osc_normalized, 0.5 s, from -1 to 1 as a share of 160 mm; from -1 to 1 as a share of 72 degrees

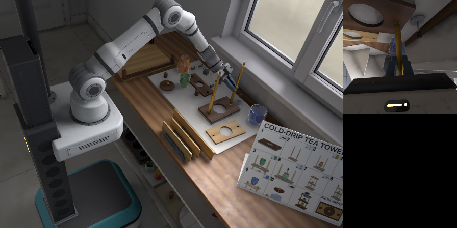R 740 -140 894, 36 -75 -56, 90 43 0, 15. Base. Camera -242 -906 1884, 44 54 -71, 84 -53 11

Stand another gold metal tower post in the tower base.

[0.000, 0.000, -0.004, 0.000, 0.000, 0.000, 0.35, 0.000, 0.000, 0.000]
